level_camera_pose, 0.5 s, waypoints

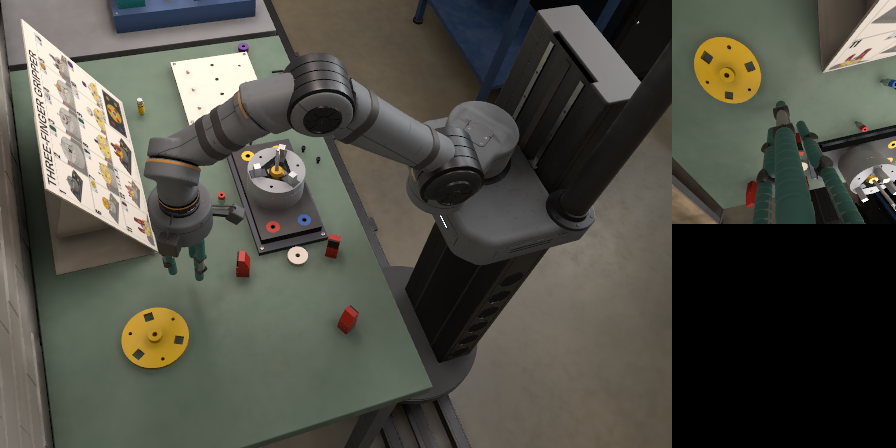R -142 1044 599, 0 100 0, -76 0 65, 42. Base. Camera 1138, 10 82 56, 99 -12 0
R464761400500600500424500565042 B500500500

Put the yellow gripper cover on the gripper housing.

R453771374500600500424500565042
